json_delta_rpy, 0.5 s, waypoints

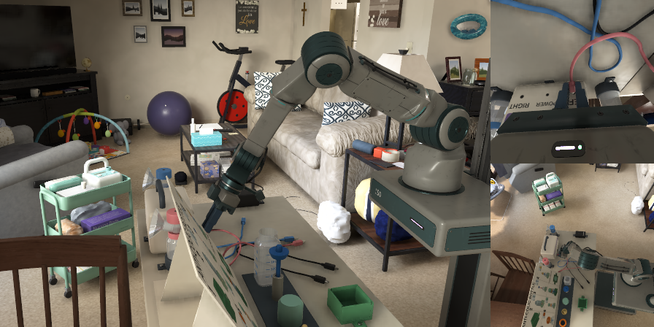R 643 -116 52, 51 4 -86, -8 100 0, 12. Base. Camera 753 1007 599, -18 -93 -31, -98 18 1

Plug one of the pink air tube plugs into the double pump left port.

{"arm": {"position": {"x": 23.6, "y": 2.3, "z": -3.3}, "rotation": {"roll": 0.1, "pitch": 0.4, "yaw": 0.0}, "grip": 0.00}, "base": {"forward": 0.1, "left": 0.0, "turn_left": 0.0}}
